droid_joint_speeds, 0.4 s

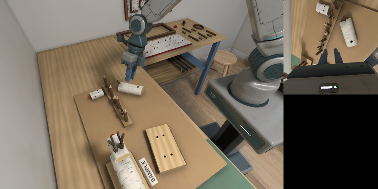R joints 33 28 2 108 21 35 6, 534 -223 185, 27 11 -96, -76 -59 -28, 22. Torso joints 537. Camera 656 283 619, -23 -65 -72, -94 33 1

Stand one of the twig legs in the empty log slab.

[-0.59, 0.11, -0.41, 0.36, -0.36, -1.39, -0.02, 0.80, 0.000]
